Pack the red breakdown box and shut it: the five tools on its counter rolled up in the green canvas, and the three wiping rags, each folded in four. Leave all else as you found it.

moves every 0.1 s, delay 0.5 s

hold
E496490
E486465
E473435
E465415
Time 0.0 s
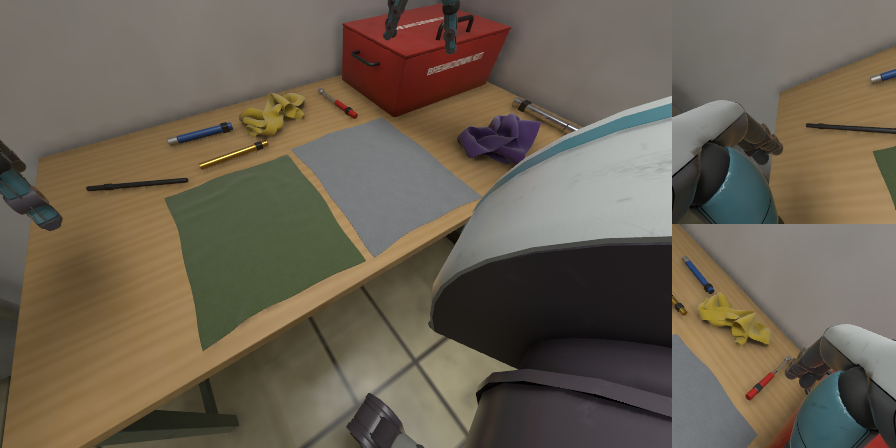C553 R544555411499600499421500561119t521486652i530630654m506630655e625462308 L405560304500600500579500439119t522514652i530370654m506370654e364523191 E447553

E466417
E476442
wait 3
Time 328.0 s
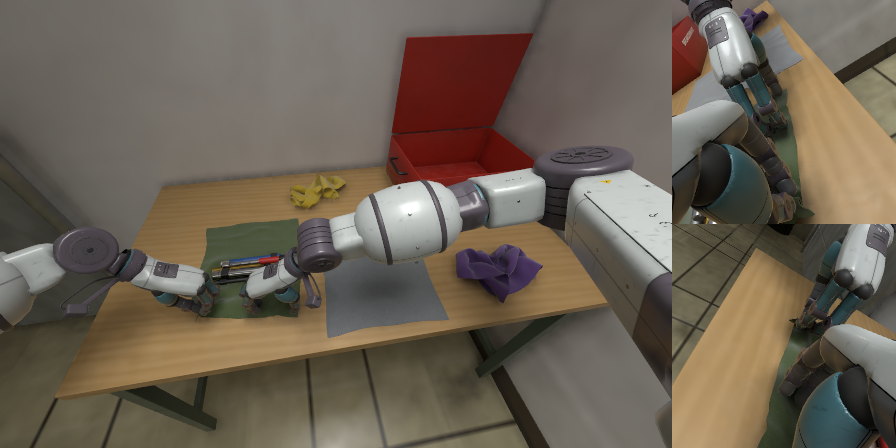C546 R461655325499600500400499505071t521512653i530603655m505603655e598569333 L418650323499600500402499478000t521447650i529431654m506435652e335565230 E488545

R497503501t502530496i500481498m500489498
R497503500t502529494i500482497m500488498
R497503500t502518497i500487498m500489499
R498501500t500505499i500495499m500494500
R498501500t499491503i500504502m500501501
R498501500t499482504i500511503m500505502
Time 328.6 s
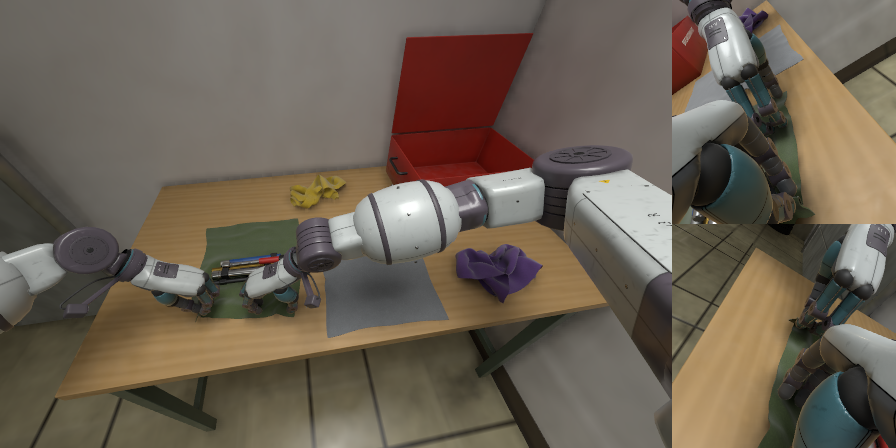C546 R461656325499600500400499505054t521522653i529594654m506598654e597569333 L418649323499600500402499478000t521447650i529431654m506435652e335565230 E488545

R497501500t499480504i500512503m500506502
Ri500507501m500501501
R498503500t499487502i500503500
R498504501500500501500t499492502i500498500m500497500
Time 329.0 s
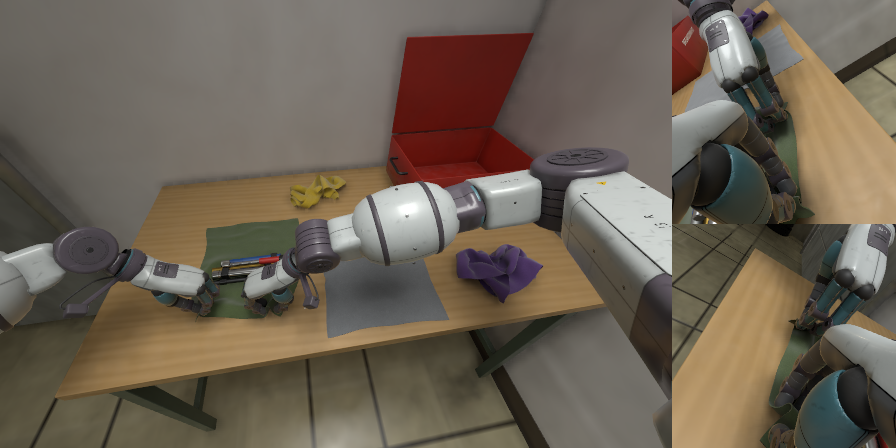C546 R460656325498600500400498505018t523544649i529580652m506586653e597570333 L418649323499600500402499478000t521447650i529431654m506435652e335565230 E488545

R498504501t500497501i500499500m501500500
R498505501t501509499i500494499m500498499
R498505500t501520496i500488498m500495499
R498505500t502530492i500483496m500491497
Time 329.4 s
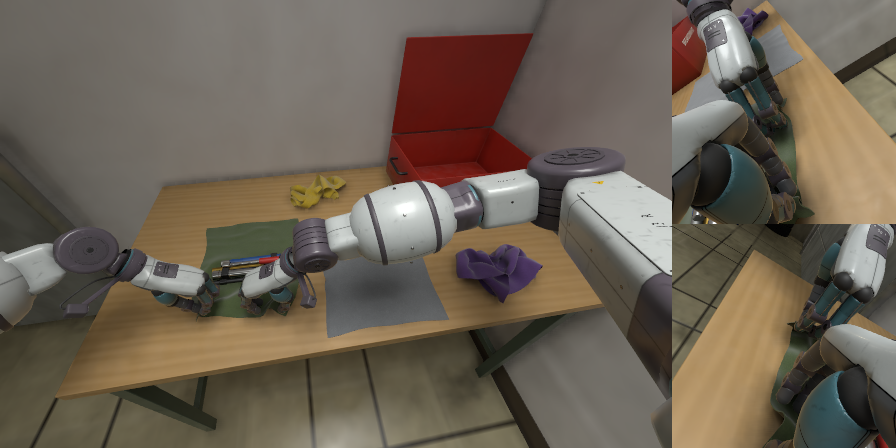C546 R459656325498600500400498506041t522530652i529591655m506591655e596570334 L418650323499600500402499478000t521447650i529431654m506435652e335565230 E488545

Ri500487497m500492498
Rt501509498i500494499m500495499 L499500500
Rt500495503i500501501m500499501
Rt499492504i500503501
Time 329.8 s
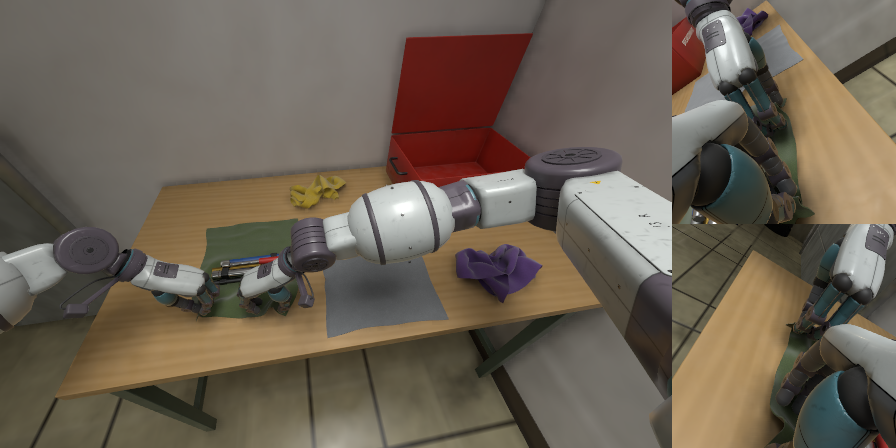C546 R457655326498600500400498506038t521529653i529587654m506589654e595570334 L418649323499600500402499478000t521447650i529431654m506435652e335565230 E488545

Rt499492503i500503501m500500501
Rt499493503i500503502
Rt499493503i500503502m500500501
Rt499493502
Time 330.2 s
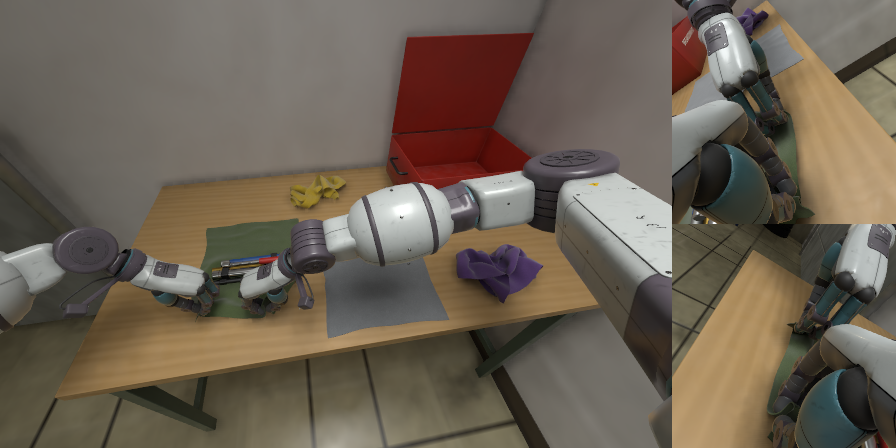C546 R457656325497600500400497506004t523553647i529574652m506580652e595571334 L418649323499600500402499478000t521447650i529431654m506435652e335565230 E488545

Rm500499501
hold
R500503501
R499503501t500493502
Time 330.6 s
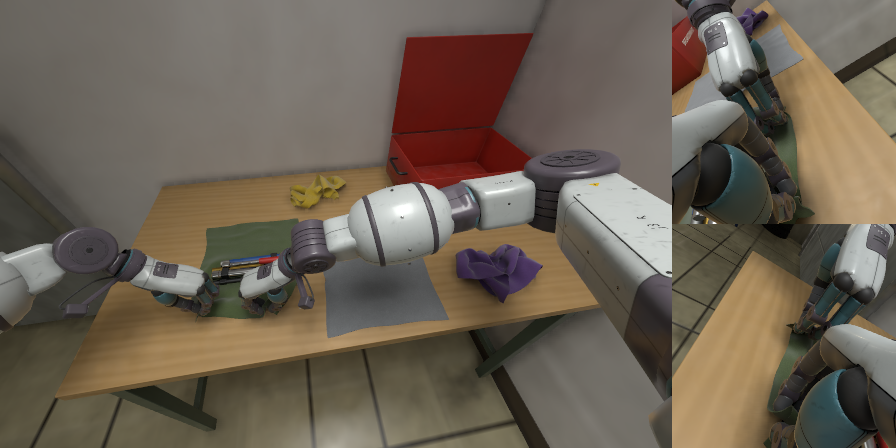C546 R457656325497600500400497506012t522547651i529577653m506580653e595571334 L418650323499600500402499478000t521447650i529431654m506435652e335565230 E488545

Rt500492502m500499500
R499503500t499492502e497498501
R499503500t499497502i500498500m500496500
Rt500500501m500498499
R499504501t501513496i500490497m500495498
